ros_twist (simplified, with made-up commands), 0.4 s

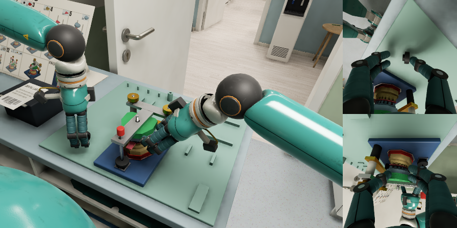R 401 -47 97, 13 66 -74, -99 5 -14, 35, tips 0 -27 145, 12 26 147, -12 25 147. L 364 139 42, -2 -2 -100, 82 57 -3, 42, tips 0 30 145, 12 -29 147, -12 -29 146. Base. Camera 24 -224 467, 75 29 -60, 41 -91 8

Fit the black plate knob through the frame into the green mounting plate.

right_twist: {linear: {x: 0.000, y: 0.000, z: 0.000}, angular: {x: 0.00, y: 0.00, z: 0.00}}
right_gripper: {position: 0.035}
right_thumb: {thumb_x: 0.000, thumb_y: 0.000, thumb_z: 0.000}
right_index: {index_x: 0.000, index_y: 0.000, index_z: 0.000}
right_middle: {middle_x: 0.000, middle_y: 0.000, middle_z: 0.000}
left_twist: {linear: {x: -0.018, y: -0.014, z: -0.001}, angular: {x: 0.00, y: 0.00, z: 0.00}}
left_gripper: {position: 0.042}
left_thumb: {thumb_x: 0.000, thumb_y: 0.000, thumb_z: 0.000}
left_index: {index_x: 0.000, index_y: 0.000, index_z: 0.000}
left_middle: {middle_x: 0.000, middle_y: 0.000, middle_z: 0.000}
cmd_vel: {linear: {x: 0.000, y: 0.000}, angular: {z: 0.000}}
